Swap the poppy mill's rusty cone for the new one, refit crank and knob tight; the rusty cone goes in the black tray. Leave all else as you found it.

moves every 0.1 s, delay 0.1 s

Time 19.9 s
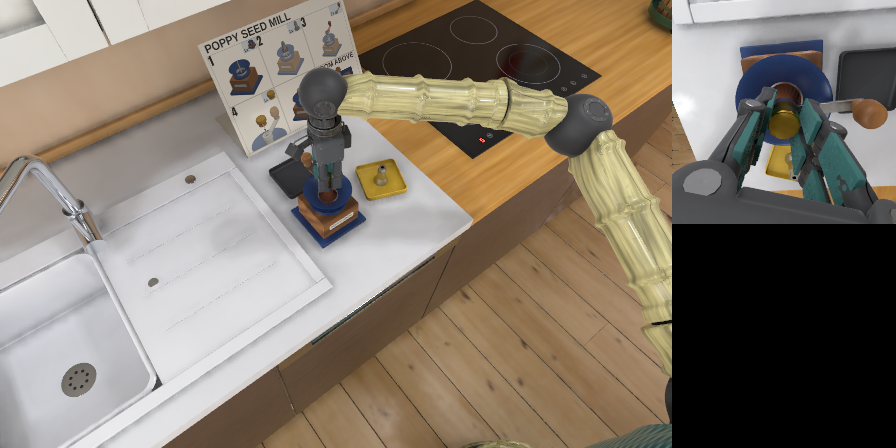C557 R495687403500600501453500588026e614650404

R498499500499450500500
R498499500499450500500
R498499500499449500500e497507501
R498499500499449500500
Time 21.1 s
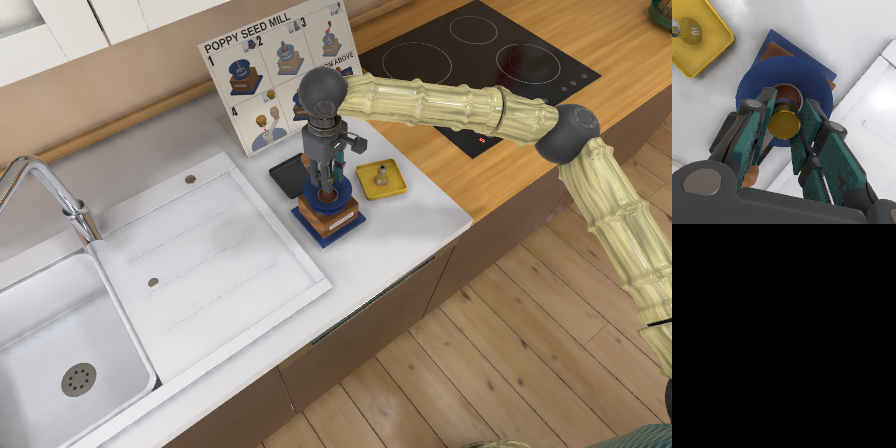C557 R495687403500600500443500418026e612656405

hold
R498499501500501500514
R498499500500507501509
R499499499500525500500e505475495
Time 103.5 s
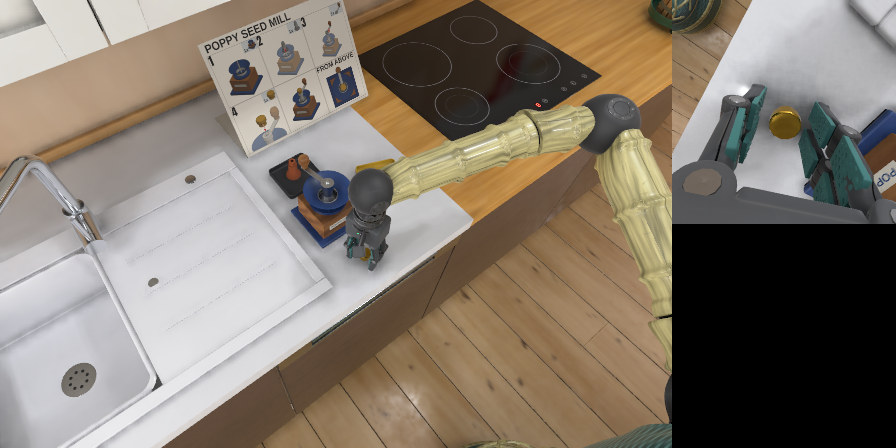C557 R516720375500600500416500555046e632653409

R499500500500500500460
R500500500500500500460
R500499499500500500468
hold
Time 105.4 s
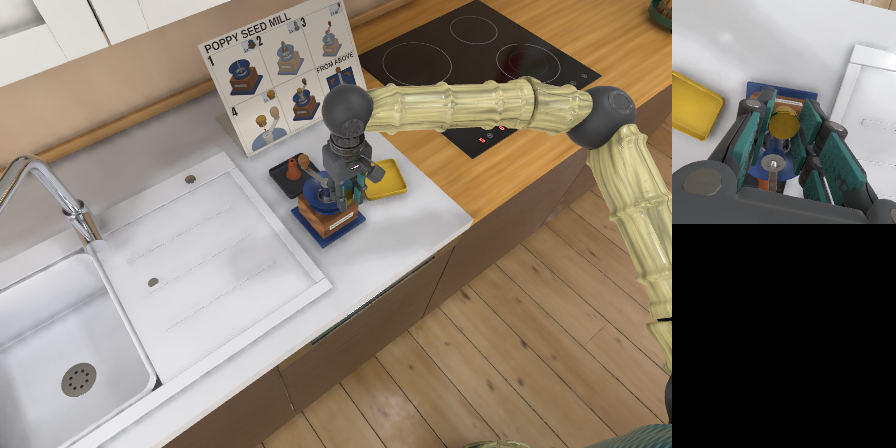C557 R504684391500600499419500441027e623645405

R476491531501464501500
R481500524501472501500
R490508513501483501500
R496510504501492500500
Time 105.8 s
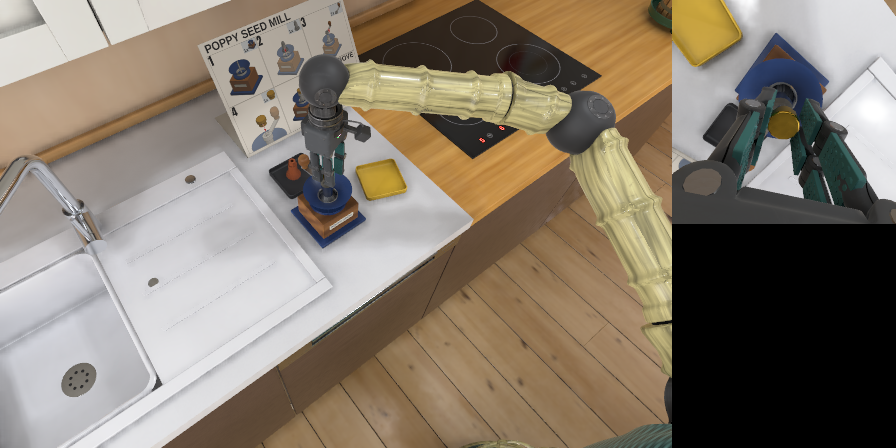C557 R494681403500600499456500410027e613647402

hold
R500501499
hold
hold
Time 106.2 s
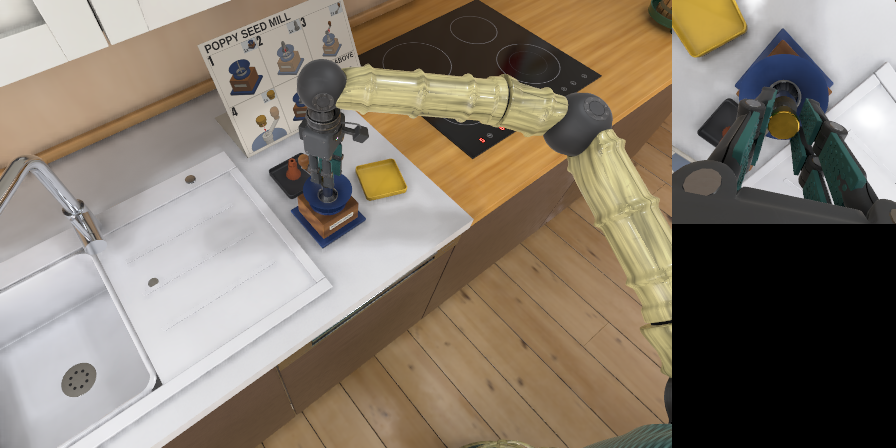C557 R494683403500600500458500409027e613647403

hold
R500501499
R500503499
R501504499
R500503499
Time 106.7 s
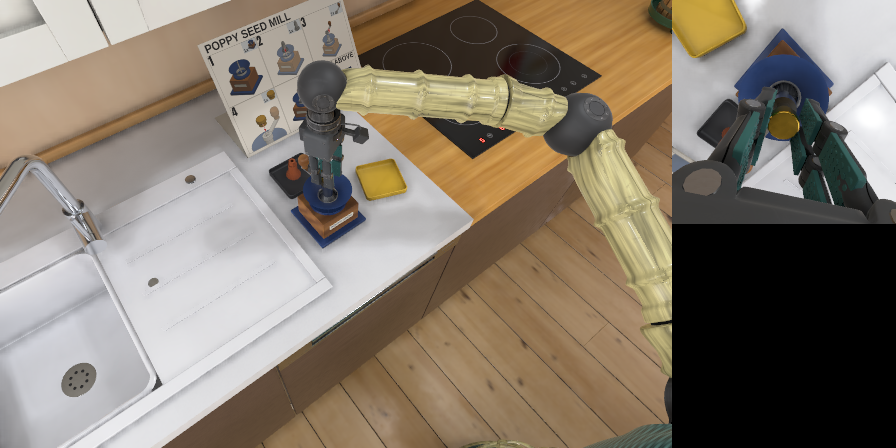C557 R494684403501600500458500409027e613648403

R500502499
R500502499500503500500
R500502499500521500500e504483496
R500500499500542500500
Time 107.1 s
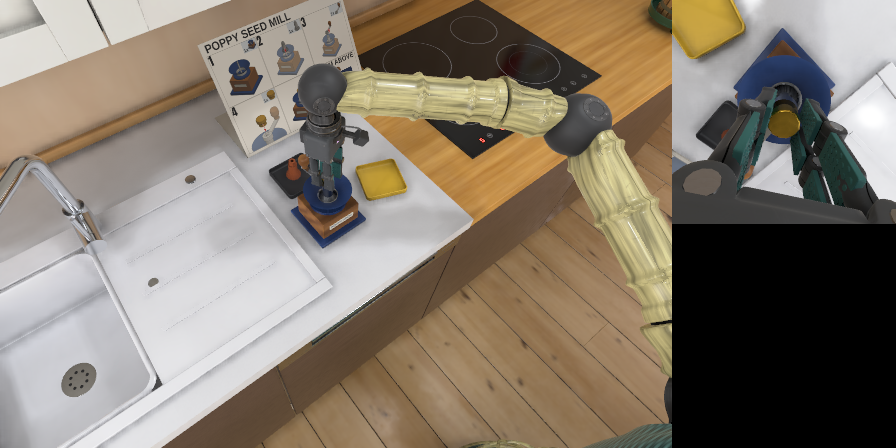C557 R495685403500600500457500410027e613648403

R500500499501551500500
R500500499501553500500
R500500499501553500500
R500501499501552499500
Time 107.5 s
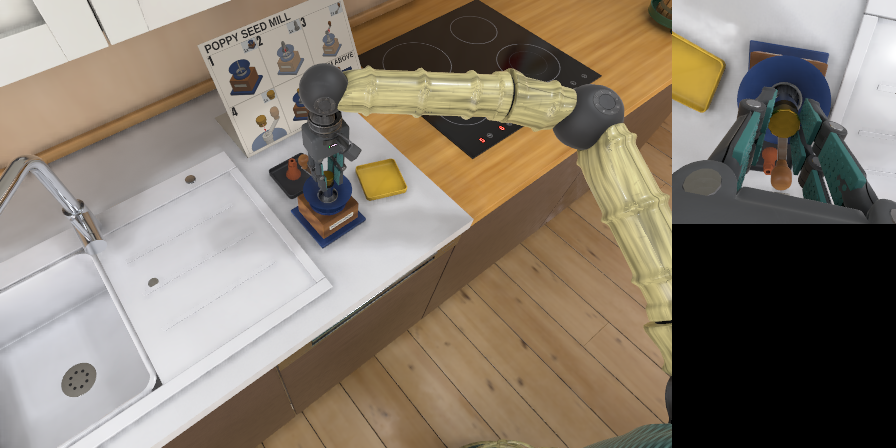C557 R495685403500600499409500459026e615641401

R500501499501552499500
R500501499501553499500
R500501499501553499500
R500501499501552499500
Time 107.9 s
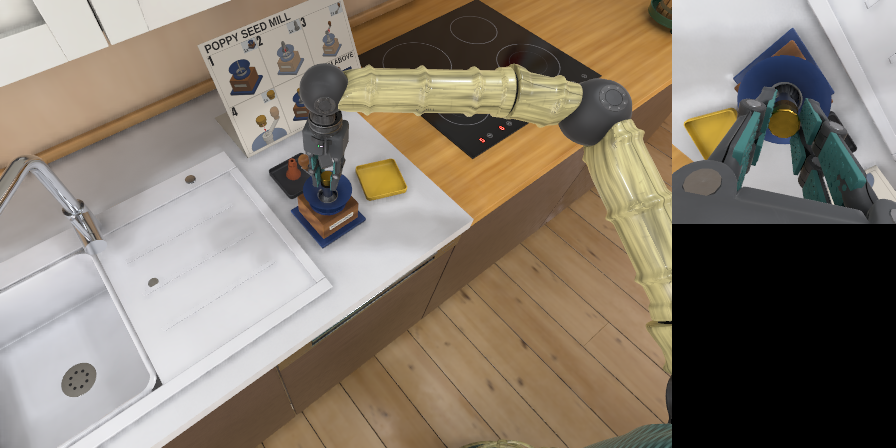C557 R495685403500600500411500545026e615636399

R500501499501552499500
R500501499501552499500
R500501499501552499500
R500501499501553500500
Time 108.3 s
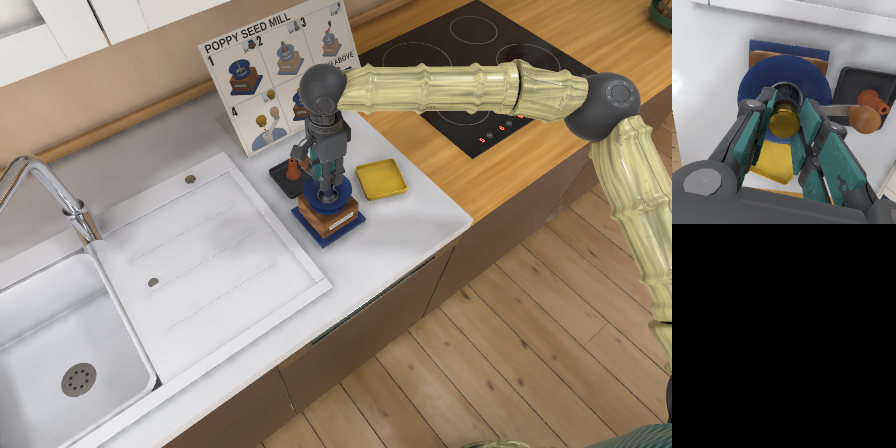C557 R495685403500600500469500595026e615631397

R500501499501553500500
R500501499501552499500
R500501499501552499500
R500501499501552499500
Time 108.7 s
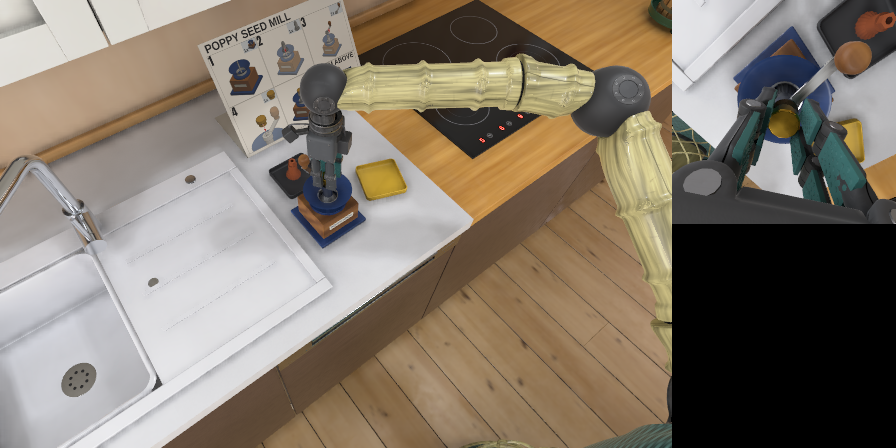C557 R495685403499600499546501589026e615625395

R500501499502553499500
R500501499502553498500
R500501499501552498500
R500501499501552499500
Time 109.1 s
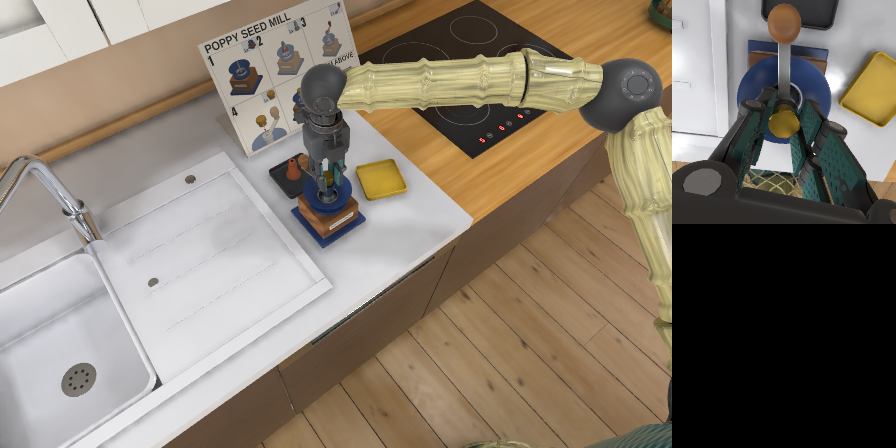C557 R495685403499600500596501529026e615619391

R500501499501553499500
R500501499501553498500
R500501499501554498500
R500501499501555499500
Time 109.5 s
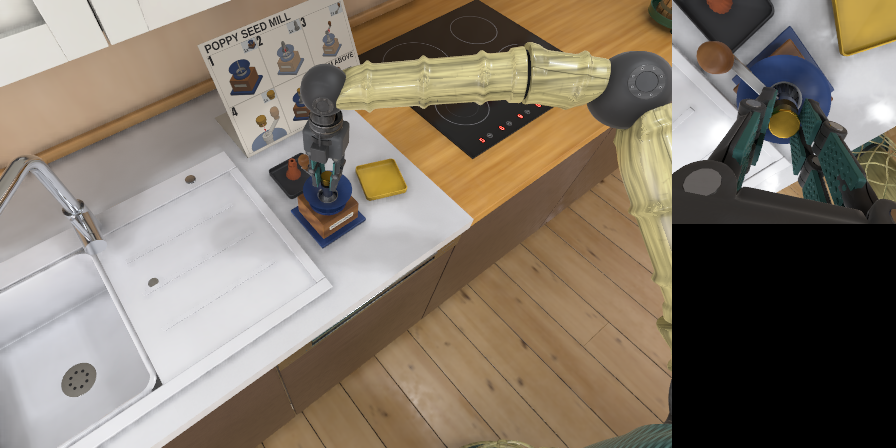C557 R494685403499600500588501452026e613612386

R500501499500553499500
R500501499500534499500
R500501499500513499500
R500501499500502499500
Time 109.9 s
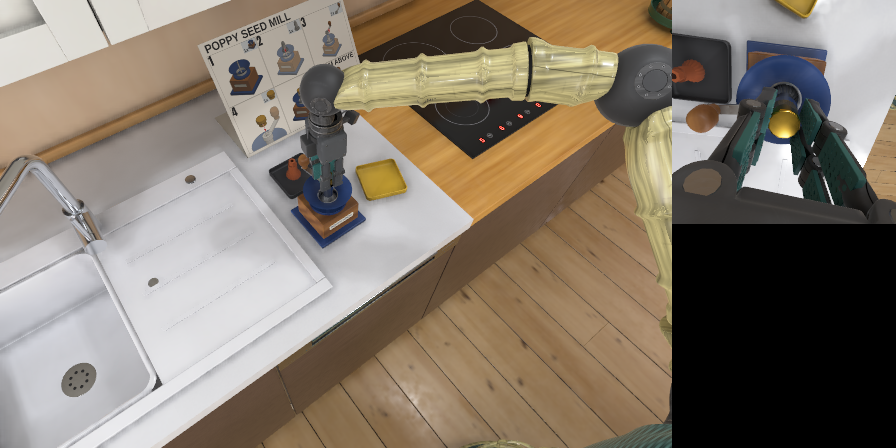C557 R494685403499600500543500410026e612608382

hold
R500501499500499499515
R500501499500498499509
R500501499500493500500
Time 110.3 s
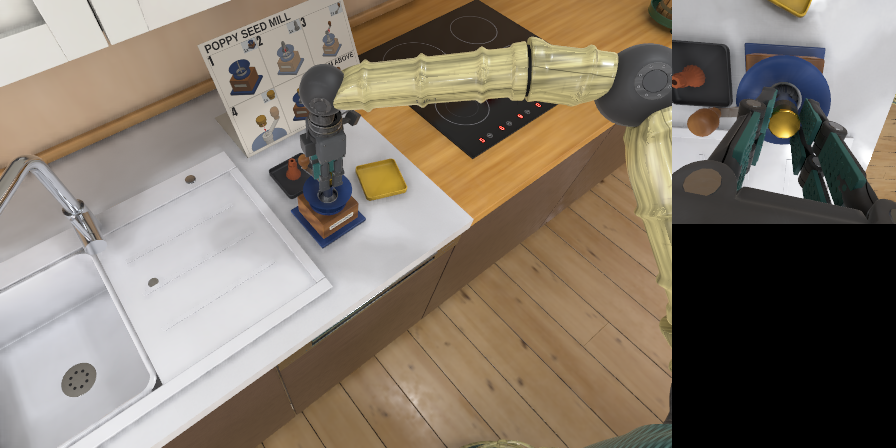C557 R494685403500600500542500409027e611607381

R500500500500476500500
R500499500499457500500
R500500500499447500500
R500500500499445500500
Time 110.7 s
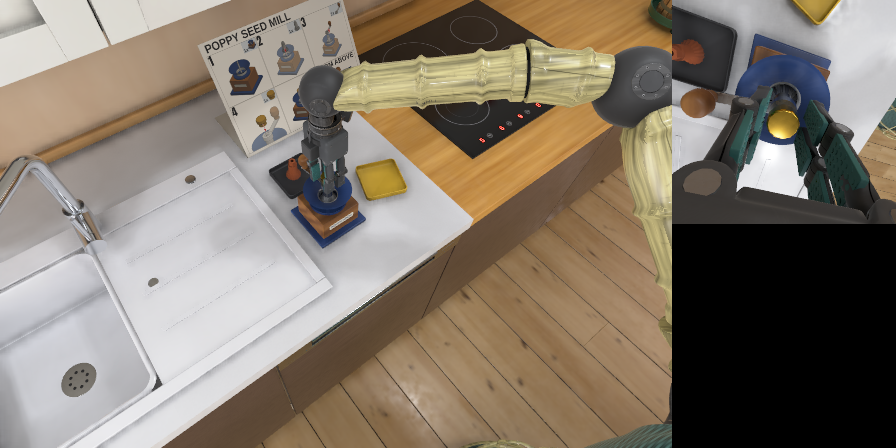C557 R494686403500600500578500438035e613613386

R500499499499445501500
R500499500499446501500
R500500500500447500500
R499500500500447500500
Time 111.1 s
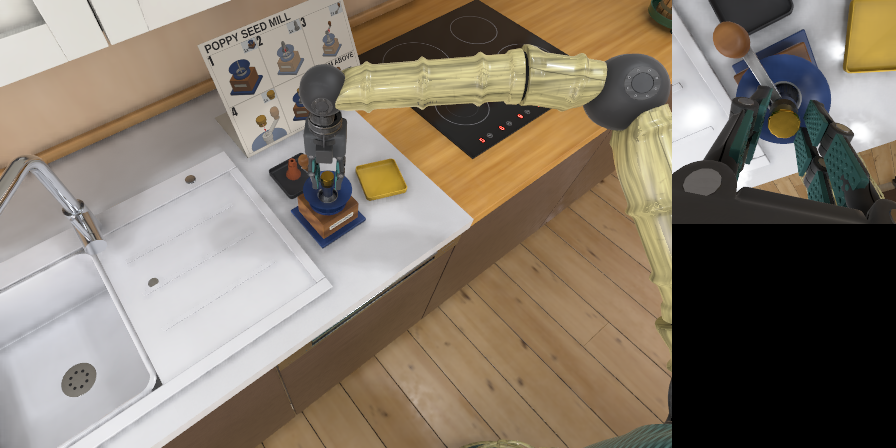C557 R495686403500600500600500505035e614618390

R499500499499448500500
R500499500499448500500
R500499500499448501500
R500499500499448501500
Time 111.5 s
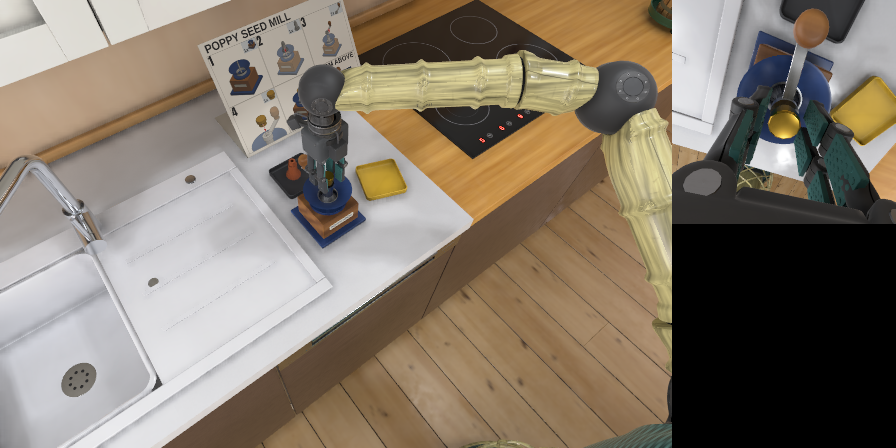C557 R494685403500600500566500575035e614624393

R500500499499448500500
R500500499500448500500
R500500499500448500500
R500500500499448500500
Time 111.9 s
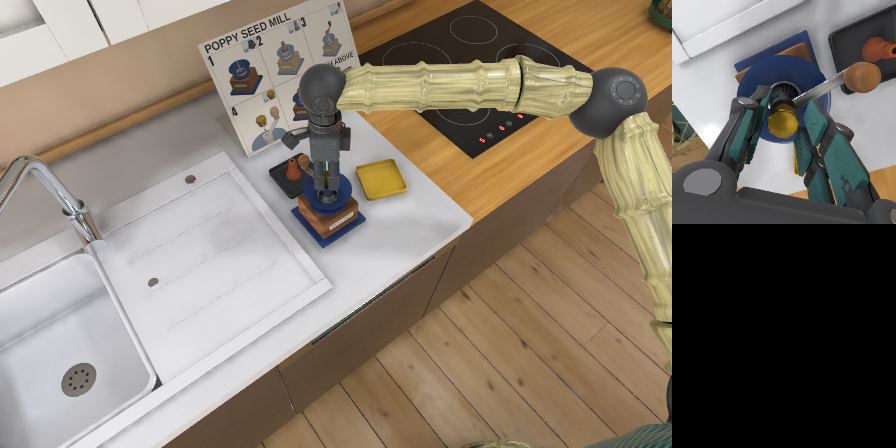C557 R494685403500600500484500599035e615630397

R500499500499449500500
R500500500499448500500
R499499500500448500500
R499499499500448500500
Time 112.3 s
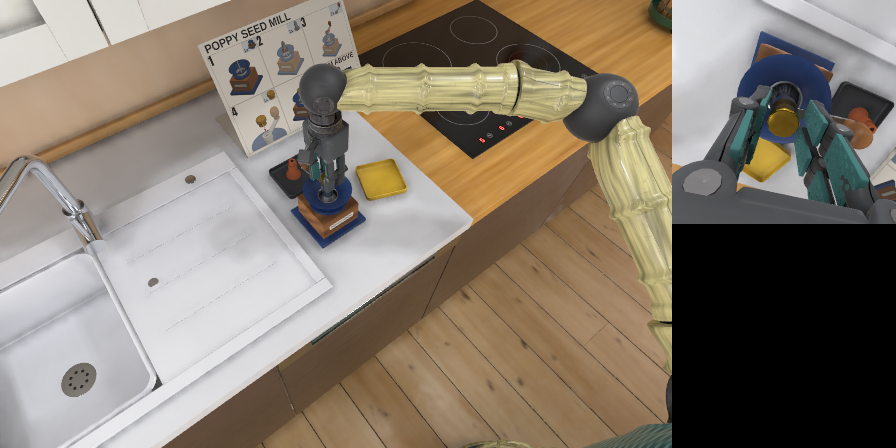C557 R495685403500600500419500558035e615635399

R500500499499448500500
R500500499499448500500
R500500500499448500500
R500500500500448500500
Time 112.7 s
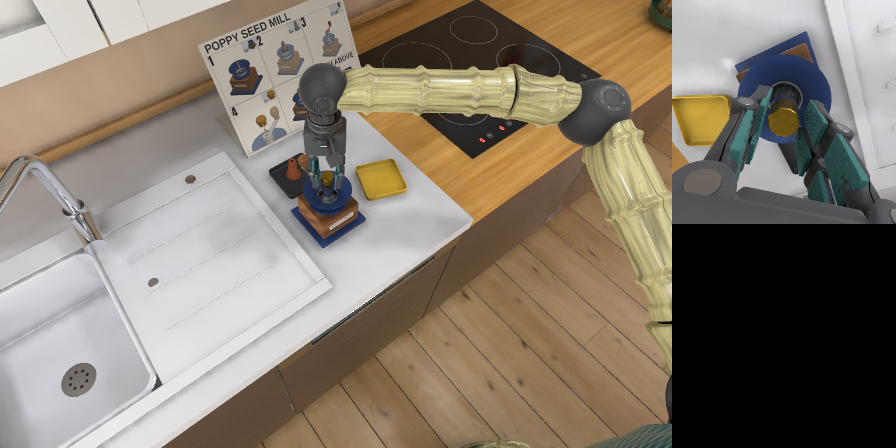C557 R495685403500600500401500483035e615639400

R499499500500449500500e499510503
R500499499499448500500
R500500499499450500483
R500500500500470500500
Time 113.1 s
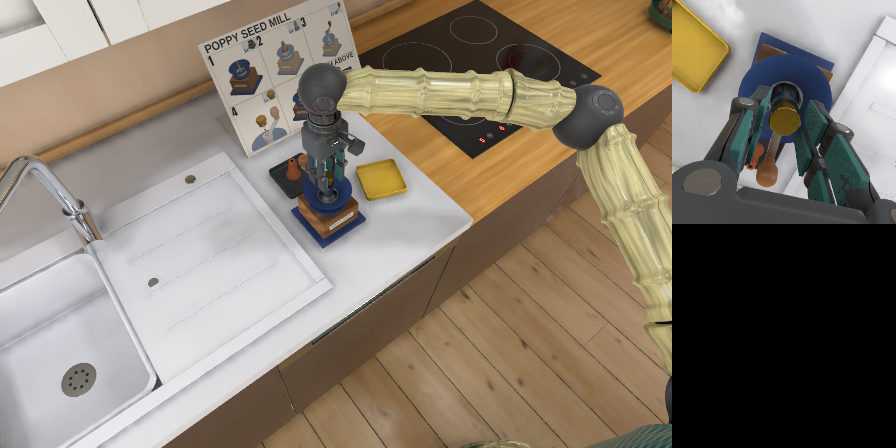C557 R494685403500600500442500419035e614643402

R500500500500494500500
R500500500500521500500e501491497
R500500500501541500500
R500500500501551499500
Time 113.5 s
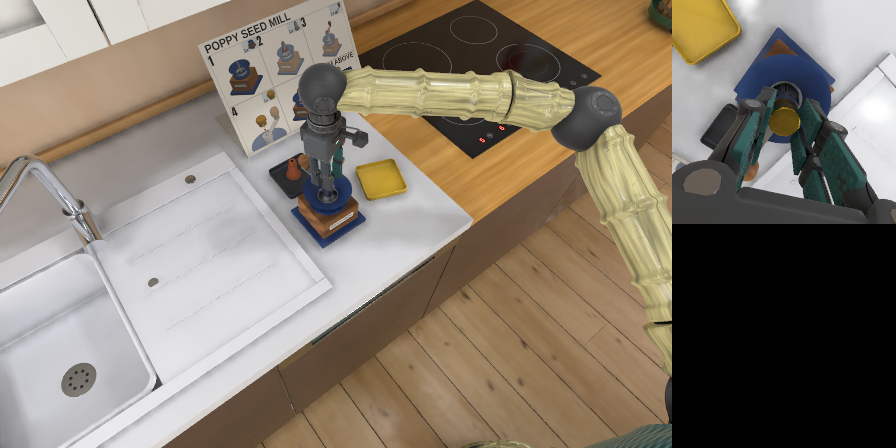C557 R494685403500600500445500416027e614642401

R500500500501553499500
R500500500501552500500
R500500500501552500500
R500500500501552499500
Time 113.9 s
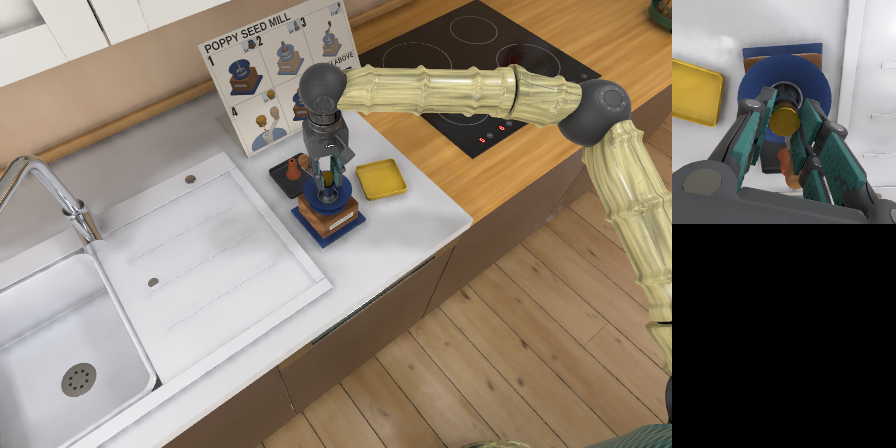C557 R495685403500600500401499488027e615636399

R499500500501552499500
R499500500501552499500
R499500500501552500500
R499500500501552500500
